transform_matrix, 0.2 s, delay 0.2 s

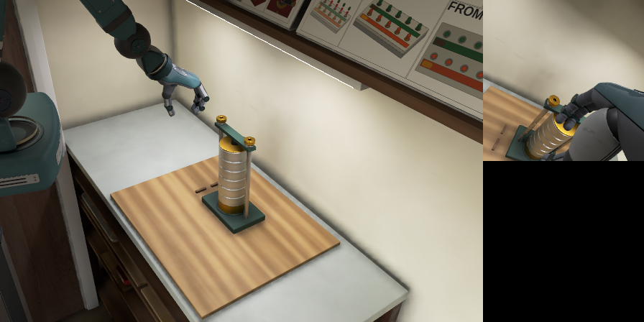R 446 102 347, -1 12 -99, 100 4 0, 44, tips 15 17 124, 24 76 125, 7 77 125. Base. Camera 242 -935 928, 27 77 -57, 95 -31 3
matrix: -0.044 0.999 -0.006 0.446 0.992 0.045 0.121 0.102 0.121 0.000 -0.993 0.347; gripper: 0.044; thumb: 0.015 0.017 0.124; index: 0.024 0.076 0.125; middle: 0.007 0.077 0.125
base: 0.000 0.000 0.000

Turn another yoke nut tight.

matrix: -0.072 0.997 -0.009 0.471 0.995 0.073 0.061 0.086 0.062 -0.004 -0.998 0.345; gripper: 0.035; thumb: 0.016 0.024 0.123; index: 0.024 0.073 0.125; middle: 0.006 0.074 0.125
